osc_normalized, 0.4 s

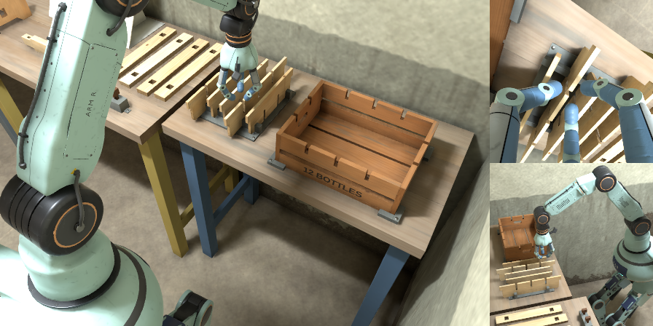R 490 -102 135, -3 0 -100, 17 98 0, 26, tips 0 -21 146, 18 10 146, -18 10 146. Base. Camera -259 -453 822, 59 27 -76, 39 -92 -3

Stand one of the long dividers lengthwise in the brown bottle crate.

[0.000, 0.000, 0.000, 0.000, 0.000, 0.000, 0.63, 0.000, 0.000, 0.000, 0.000, 0.000, 0.000, 0.000, 0.000, 0.000, 0.315, 0.058, 0.001]
